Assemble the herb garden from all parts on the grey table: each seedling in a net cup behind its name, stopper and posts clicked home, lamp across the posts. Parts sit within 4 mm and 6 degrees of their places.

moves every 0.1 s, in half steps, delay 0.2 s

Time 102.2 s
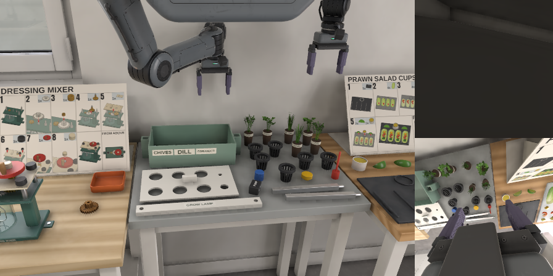C526 R599575533500600500599500514094e635451498 L506600549500600500599500514094e464555471

hold
R500494500 L500494500
R500482500e500482500 L500482500e500482500
R500466500e499464502 L500466500e500464500
R501452503e501454498 L502454501e500456500
R500450500e502456496 L500450500e499458502
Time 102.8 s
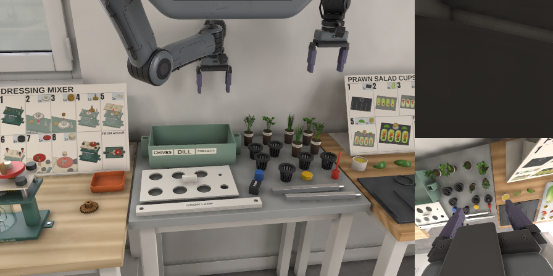C526 R599571533500600500599500514094e635447497 L506596549500600500599500514094e463551471

R500454500e501458498 L500454500e499458502
R500460500e500458500 L500458500e500458500
R500464500e498460504 L500464500e501460498
R500476500e497470507 L500476500e503464497
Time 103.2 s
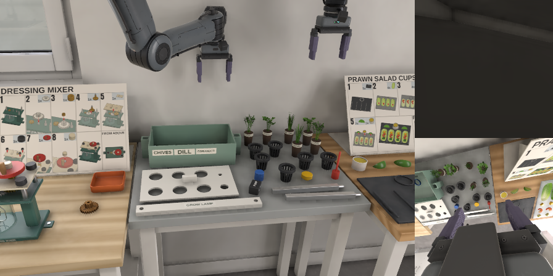C526 R599560533500600500599500514094e636437497 L506586549500600500599500514094e463542472

R500492500
hold
hold
hold
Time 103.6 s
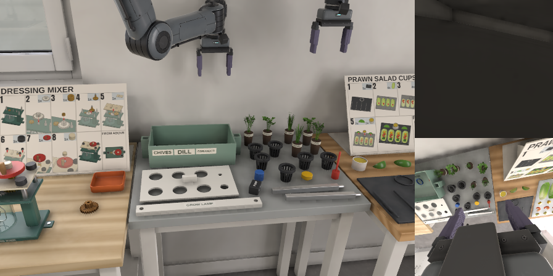C526 R599558533500600500599500514094e635433498 L506583549500600500599500514094e464537471

hold
L484498493502500501500
L464494482504500502500
L439492470506500501500
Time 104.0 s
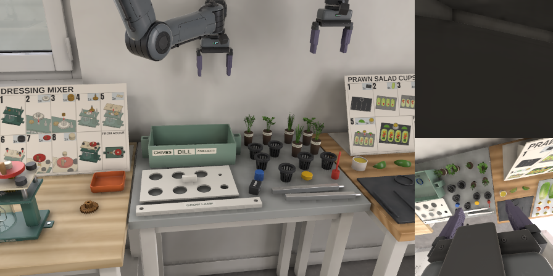C526 R599557533500600500599500514094e635433498 L505582549500600501599500514094e462538471

L421490462509500500500
L408490456510500502500
L406488455512500503500
L406486455514500502500
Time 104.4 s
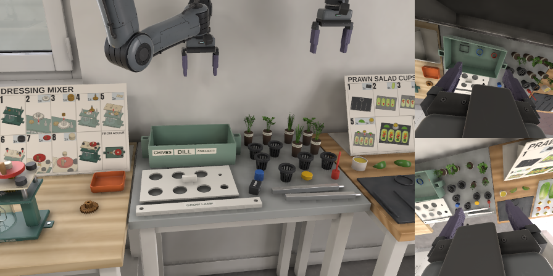C526 R599557533500600500599500514094e635433498 L488580541499600507599500514094e448544460

L404486454514500502500
L404488454512500503500
L404488454512500503500
L404486454514500502500
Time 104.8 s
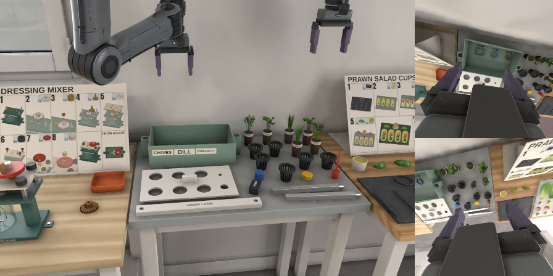C526 R599557533500600500599500514094e635433497 L467577531498598518599500514094e433546443

L404486454514500502500
L408488456512500503500
L414488458512500503500
L423490462510500502500e543494436
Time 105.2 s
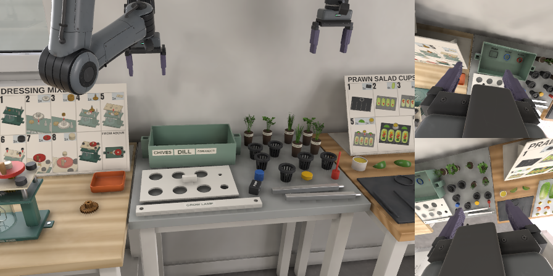C526 R599557533500600500599500514094e635433498 L446574521497596528599499514094e430545422

L437492469507498503500e549496456
L456494482e545498474
L473498488502500501500e529500489
L487500494e511500496
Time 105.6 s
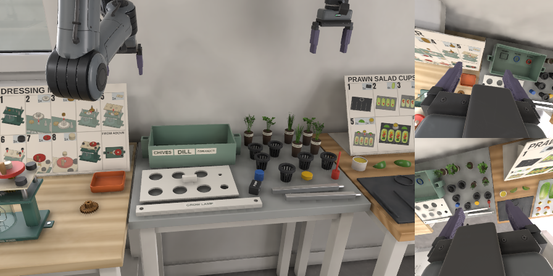C526 R599558533500600500599500514094e635433498 L432572514495594533599500514094e442544411

Le499498497
hold
L500500500
B500501500
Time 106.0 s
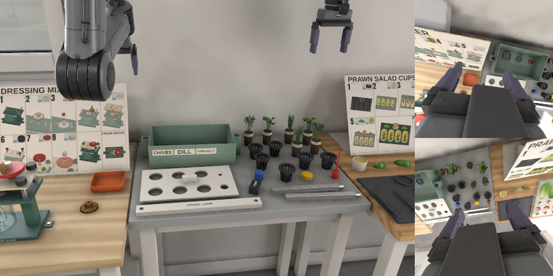C526 R599557533500600500599500514094e635433498 L430572513495594534599500514094e443544410

B502507497
B505520493
B509534488
B512545484
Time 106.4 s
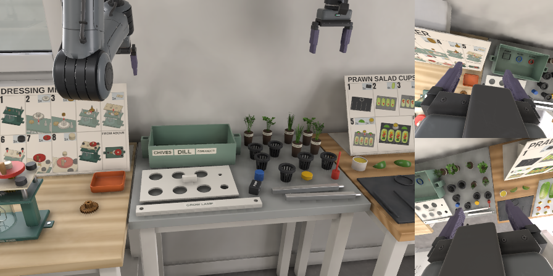C526 R597557533500600500599500513094e632433497 L428572514496594534599500513094e439544411

B513553480
B514557479
B515556479
B514552481
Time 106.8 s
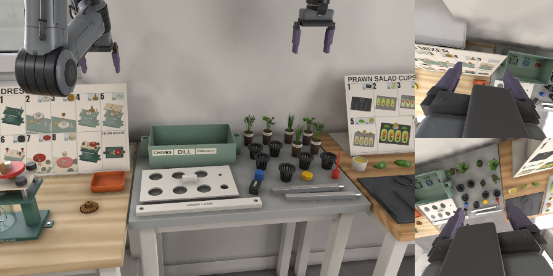C526 R576558530500600500600500507094e613433492 L406572522498594534600500507094e415544418

B511544484
B508533488
B505519493
hold
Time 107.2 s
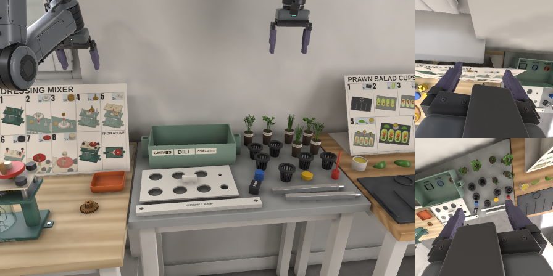C526 R563558529500600500600500503094e595433490 L393572529499594534600500503094e394544425

hold
hold
hold
hold
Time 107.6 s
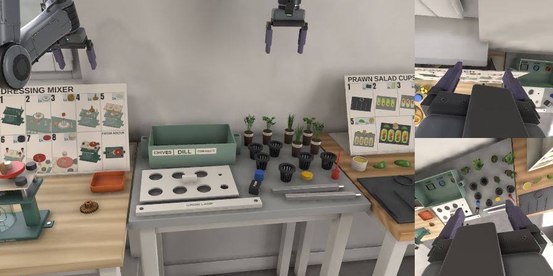C526 R562557529500600500600500502094e594433490 L393572529499594534600500502094e393544426

hold
hold
R503500499
R510502498
R518506495503500499500
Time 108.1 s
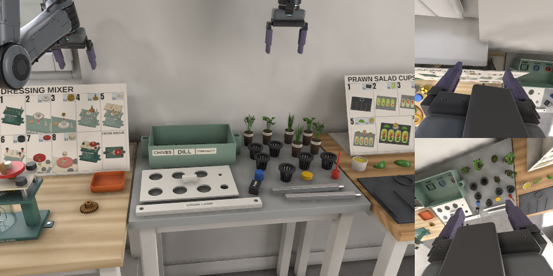C526 R562557529500600500600500502094e594433489 L392572529499594534600500502094e393544426

R523508493
R529512489503500499500e512504479
R537516486505500498500e514506474
R541518482505500498500e518510466
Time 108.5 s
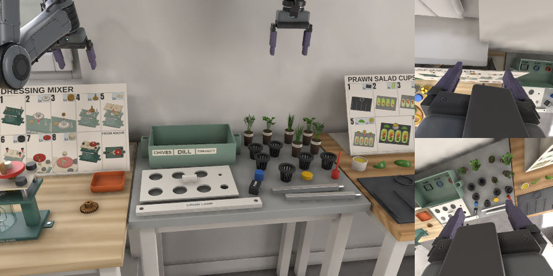C526 R567559528501600502600499502094e596434486 L392572529499594534600500502094e393544426

R542524475504500500500
R542530471505498498500
R540534465505496498500e522526457
R535540461e523534455
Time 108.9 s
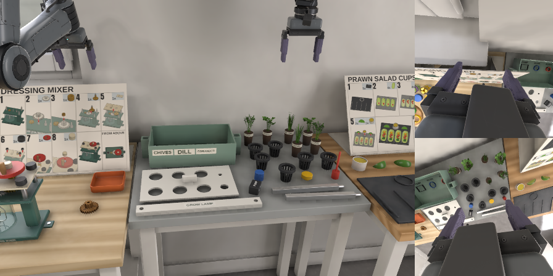C526 R576565522502600506600498503094e600438477 L392572529499594534600500502094e393544426

R529548456503496499500e523540455
R521554450503492499500e520544456
R509560447502490501500e517548457
R497566444502488501500e515554458
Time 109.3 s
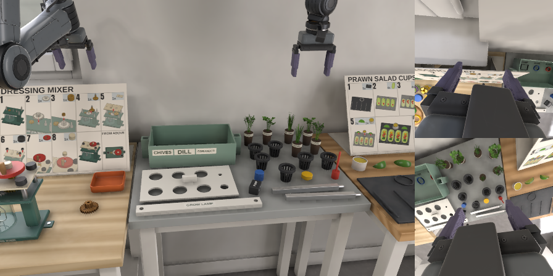C526 R583575513502600508600498507094e605446468 L392572529499594534600500502094e393543426

R485568442500486500500e511558466
R473570444499484502500e508564473
R461572445498480504500e503566479
R451570444497478503500
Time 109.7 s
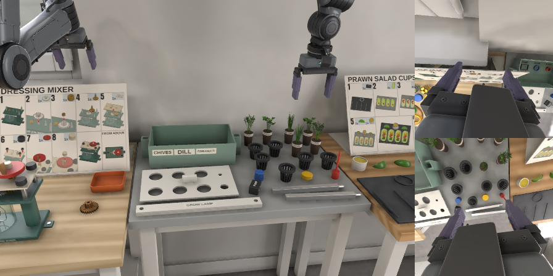C526 R580590500500600508598499518094e608459460 L392572529499594534600500502094e393543426

R444568446497474501500
R437564449497472501500e493566501
R431558453497470503500
R425558457497464501500e486568516
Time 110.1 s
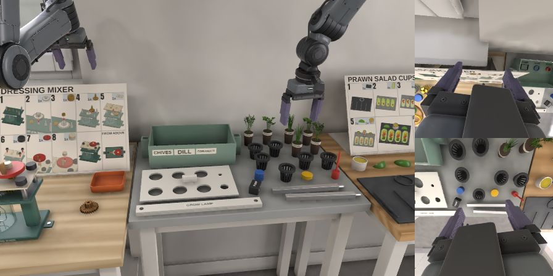C526 R568605489497600505594501535094e607474458 L392572529499594534600500502094e392544426

R427552453496462500500e485562519
R439540461497464501500e483550523
R446536464498464499500e481546527
R451532469499464497500e480544528
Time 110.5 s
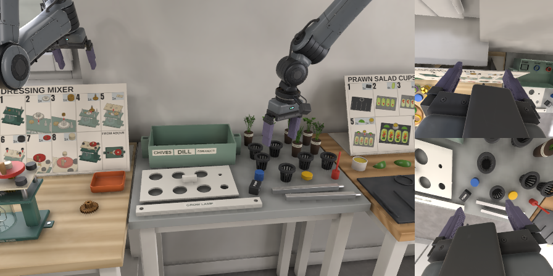C526 R553616480495600502580503560094e604487462 L392572529499594534600500502094e392544426

R455526473499464497500e482536529
R464520477499466497500e482530529
R474518479499470497500e481526531
R480514482499472497500e485520528
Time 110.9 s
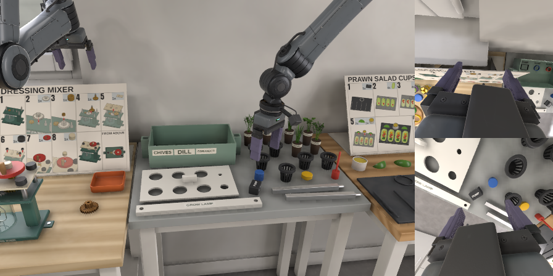C526 R543622474496600500561502579094e600496468 L392572529499594534600500502094e392544426

R486512487502474496500e487516525
R489510491502478496500e488512521
R493506492499482497500e490508517
R495504496499488497500e492506514
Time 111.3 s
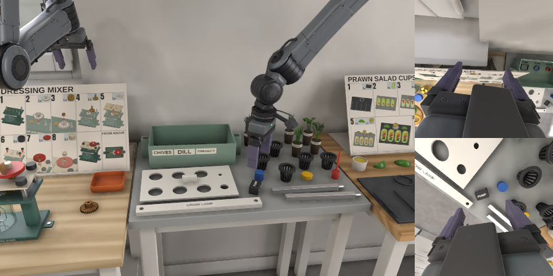C526 R539625471499600500544500590094e596499474 L392572529499594534600500502094e392544426

R497504497501492498500
hold
hold
hold
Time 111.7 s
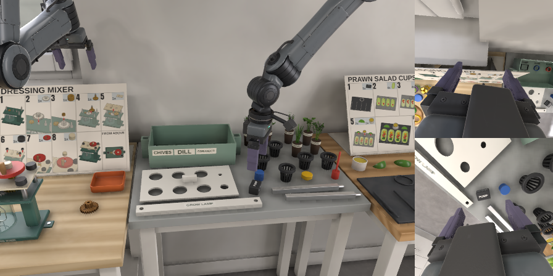C526 R539626470500600500538500593094e595500476 L392572529499594534600500502094e393543426

R500518500500500500466
R500538500500498500500
R498552499499496502500
R500558500499496502500
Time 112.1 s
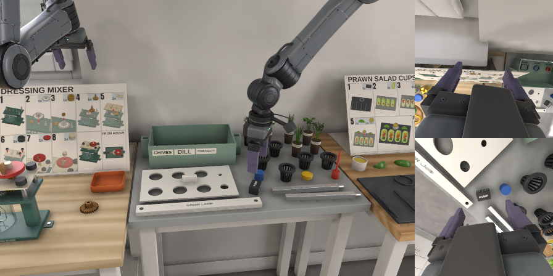C526 R539630470500600500537500593094e593503476 L392572529499594534600500502094e393543426

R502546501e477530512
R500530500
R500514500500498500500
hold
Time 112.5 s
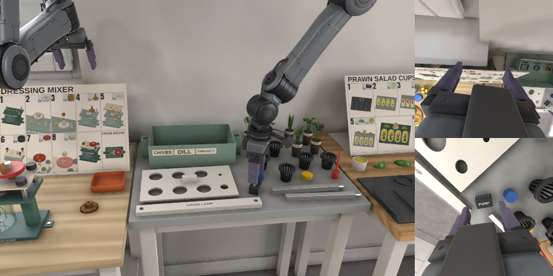C526 R539640470499600500535500594060e589510478 L392572529499594534600500502094e392544426

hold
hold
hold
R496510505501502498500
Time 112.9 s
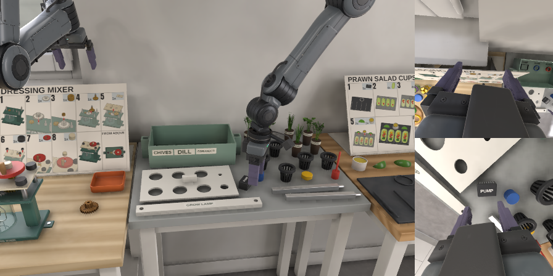C526 R539640470499600500535501594060e588510478 L392572529499594534600500502094e392544426

R491522509
R490532508
R494534504
R498528499500502500500
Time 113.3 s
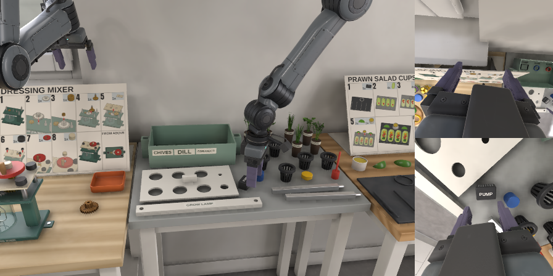C526 R537645471500600500535500594060e585513479 L392572529499594534600500502094e392544426

R500518500
R500508500
hold
hold
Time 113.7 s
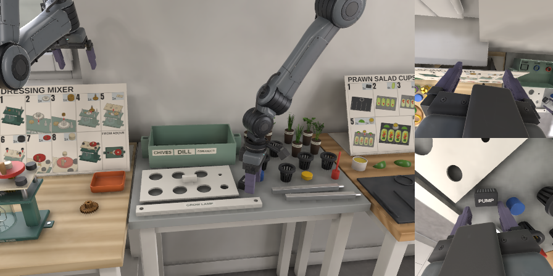C526 R537649471500600500536500593060e583516479 L392572529499594534600500502094e392544426

R502500501500500500474
hold
hold
R500502500
hold
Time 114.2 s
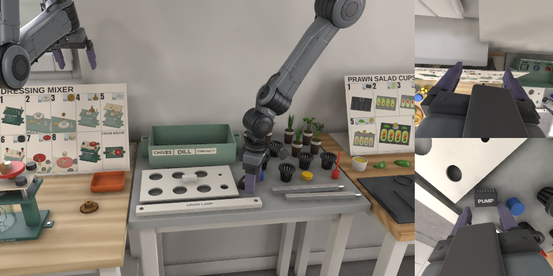C526 R537649471500600500536500593060e583516479 L392572529499594534600500502094e392544426

R498500499
hold
hold
hold
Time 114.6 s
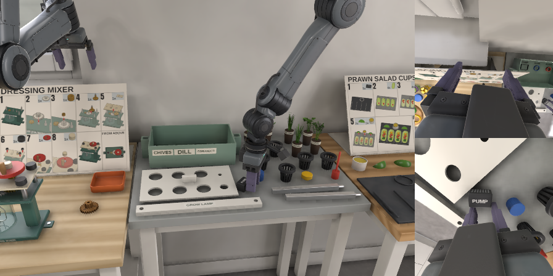C526 R537649471500600500536500593034e583517479 L392572529499594534600500502094e392544426

hold
hold
hold
hold
hold
R500500500500500500526
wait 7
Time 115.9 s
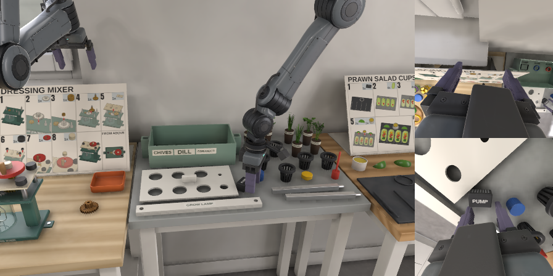C526 R537649471500600500536500593060e583517479 L392572529499594534600500502094e392544426

R497494501
R495480502
R489470504500506500500
R482470505500518500500
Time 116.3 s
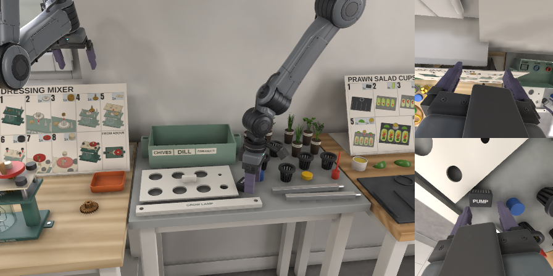C526 R537647472500600500536500593060e584515479 L392572529499594534600500502094e392544426

R478476505500524500500
R478482505500524500500e499498502
R483488503500520500500
R485492504502512501500
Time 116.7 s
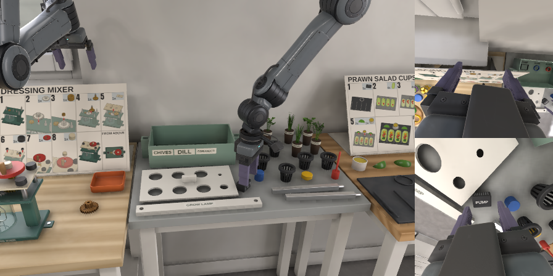C526 R532642473500600500550500586060e585514479 L392572529499594534600500502094e393544426

R490496502500506500500
R497498503500504500500
hold
R501500498
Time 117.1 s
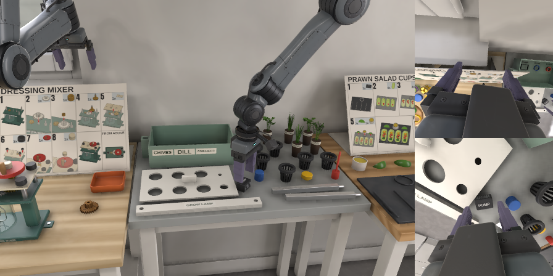C526 R530640474500600501556499583060e585514479 L392572529499594534600500502094e393543426

hold
hold
R500518500
R498534499497498501500
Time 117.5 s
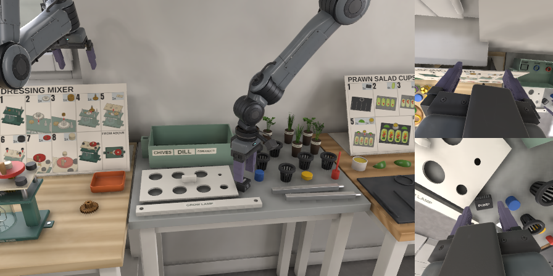C526 R530640473500600501556499583060e585514479 L392572529499594534600500502094e393543426

R498534499
R500526500500500500500
R502514501
R500504500
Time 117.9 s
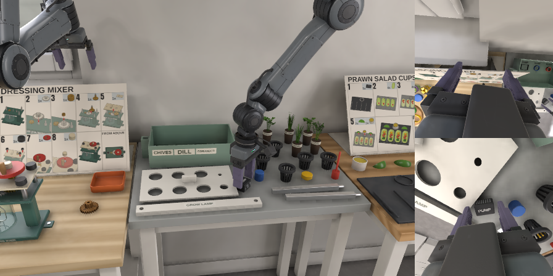C526 R530647473500600500556500583060e581518479 L392572529499594534600500502094e393543426

R499500502
R500500500500500500474
hold
R500502500
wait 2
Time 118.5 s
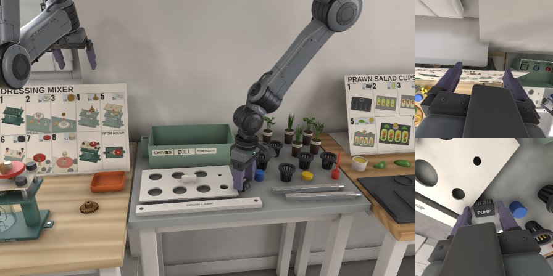C526 R530648473500600500556500583060e581518479 L392572529499594534600500502094e393543426

hold
hold
hold
R499482502
R497460503
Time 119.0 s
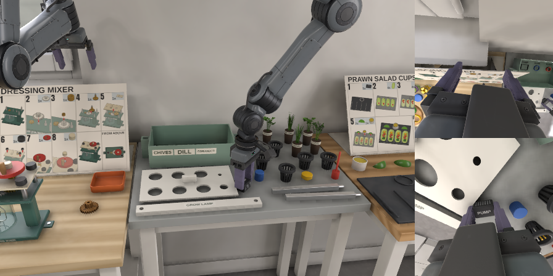C526 R530648473500600500556500583043e581519479 L392572529499594534600500502094e393543426

R489436510500506500500e528466506
R477418520500514500500e527464508
R460420539500522500500e514476513
R445434552500526500500
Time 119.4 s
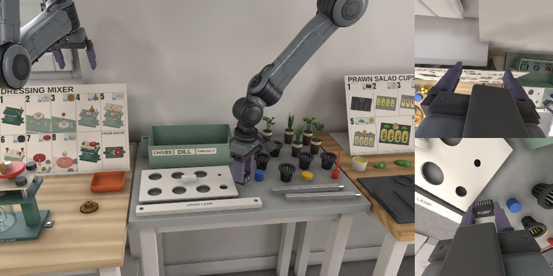C526 R528637475500600500558500581043e586512479 L392572529499594534600500502094e393544426

R431454563500528500500
R425470569498532499500
R423486572498534499500
R422496574501534498500
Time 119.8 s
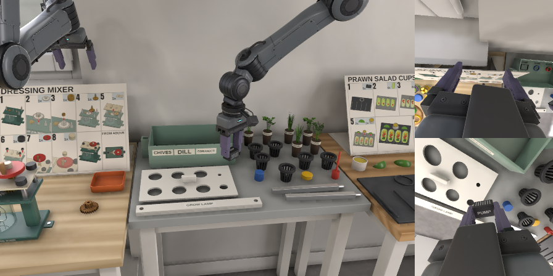C526 R514624489500600500576500565043e581515485 L392572529499594534600500502094e392544426

R420500573501534498500e424540542
R420500573500534500500e422534541
R422500574500532500500e420530536
R421502572500532500500e417526532
